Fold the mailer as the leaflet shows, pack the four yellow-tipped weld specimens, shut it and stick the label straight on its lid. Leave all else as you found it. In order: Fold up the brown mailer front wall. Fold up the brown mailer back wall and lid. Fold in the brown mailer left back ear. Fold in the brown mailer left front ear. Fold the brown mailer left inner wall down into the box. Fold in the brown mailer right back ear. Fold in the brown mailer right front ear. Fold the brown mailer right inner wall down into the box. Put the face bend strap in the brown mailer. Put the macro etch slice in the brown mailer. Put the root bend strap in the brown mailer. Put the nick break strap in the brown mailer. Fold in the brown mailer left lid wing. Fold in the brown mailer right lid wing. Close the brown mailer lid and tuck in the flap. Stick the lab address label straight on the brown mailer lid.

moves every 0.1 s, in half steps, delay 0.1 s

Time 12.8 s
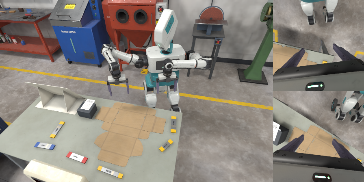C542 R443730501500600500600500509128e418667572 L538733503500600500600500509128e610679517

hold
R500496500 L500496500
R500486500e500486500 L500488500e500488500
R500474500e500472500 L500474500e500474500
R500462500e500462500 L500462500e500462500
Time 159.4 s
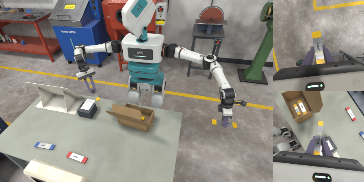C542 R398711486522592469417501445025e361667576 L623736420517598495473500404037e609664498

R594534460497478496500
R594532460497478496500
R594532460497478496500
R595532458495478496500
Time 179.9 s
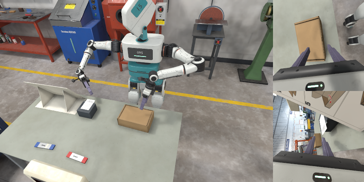C542 R378737516552521417502597526029e372681627 L489734468470595490534521592080e583657481

R483516494e468464441
R494518489e479482455
R500512491e489490473
R500506496
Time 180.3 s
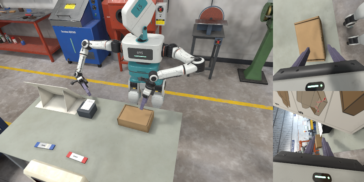C542 R373740516552517416508597524029e365673614 L489734468470595490534521592080e583657481

hold
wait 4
R501500498
hold
hold
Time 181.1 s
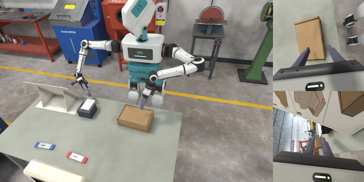C542 R373741515552517416507597524029e365672613 L489734468470595490534521592080e583657481

R516512475501500498500
R533524449
R533522449
R523510465
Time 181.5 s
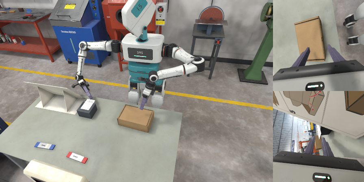C542 R378744508552517416508597525029e362672605 L489734468470595490534521592080e583657481

R517502473e500504487
R516502475e500506491
R510500483e503506495
R503498493
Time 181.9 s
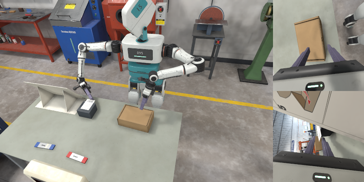C542 R382745502552517416508597525029e361673600 L489734468470595490534521592080e583658481

hold
R499500502500500500470
hold
hold
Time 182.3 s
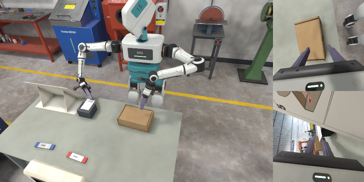C542 R382745502552517416508597525029e361673600 L489734468470595490534521592080e583658481

hold
hold
R500506500
hold
hold
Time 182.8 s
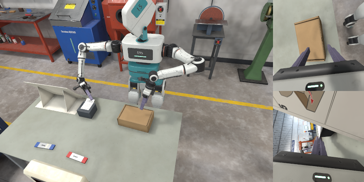C542 R382744502552516416508597524000e361673600 L489734468470595490534521592080e583658481

R500504500
R500490500
R500474500
R499458502
R497452505e510488544
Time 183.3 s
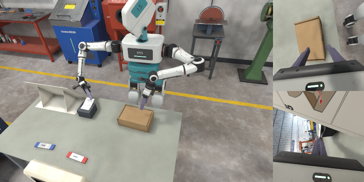C542 R382741501552517416508597525000e362672603 L489734468470595490534521592080e583658481

R495446506e512484541 Le499496502
R495444506e511486543
R497446507e514490542
R496448505e511492534
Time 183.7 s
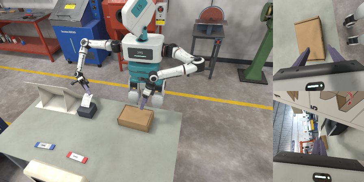C542 R381729503552517416508596525000e365670613 L489734468470595490534520592080e583657481

R498466504e508494521
R499484502e502496510
hold
R500498500
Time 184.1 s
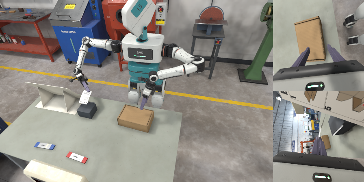C542 R380723504552517416508596525000e367668618 L489734468470595490534521592080e583657481

hold
hold
R541488484491500500500
R582476466483500503500
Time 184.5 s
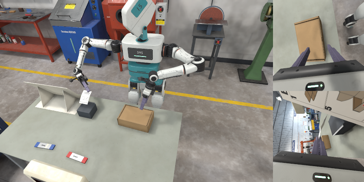C542 R381722503552517416508597524000e367668618 L489734468470595490534521592080e583657481

R601470459480500504500
R599470463479502501500
R597472463479502501500
R597472462480502504500
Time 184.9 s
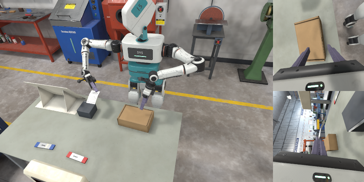C542 R403716495551504414507599509000e365669615 L489734468470595490534521592080e583657481

R597470462479502503500
R597474462481502502500 L502496496502494501460
R596486461488502503500 L508474473514468504460
R597500462497502501500 L513448449527438508460
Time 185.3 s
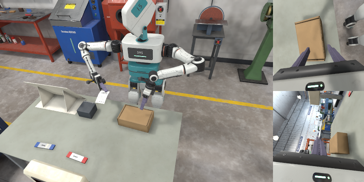C542 R424710486550494414505600495000e361671601 L489733467470595490530519594080e583657481

R598514460509502500500 L511438439532424511500
R596524461516502499500 L501444441533422509500
R595530463519500498500 L481458451532422506460
R595532463521500499500e524522388 L457474464533422505460e450482483
